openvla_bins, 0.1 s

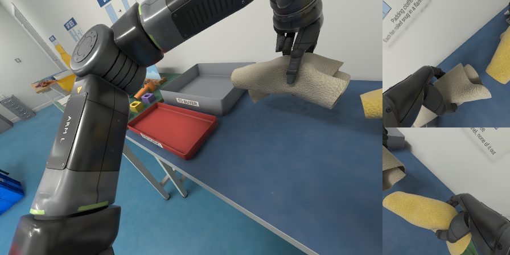R 456 -69 158, 24 73 64, 48 -67 57, 60, tips 16 9 124, 23 84 125, 5 84 125, -10 43 56, -22 41 51. L 245 -135 315, 25 73 64, -64 62 -45, 67, tips 17 -6 124, 23 -87 125, 6 -88 126, -11 -43 56, -22 -42 51. Base. Head 40 24. Camera 1119, -24 -73 -64

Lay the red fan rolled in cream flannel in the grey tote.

129 129 127 128 128 128 120 128 128 128 128 128 128 128 128 128 128 128 128 128 128 128 129 128 127 128 128 128 137 128 128 128 128 128 128 128 128 128 128 128 128 128 128 128 128 131 128 128 128
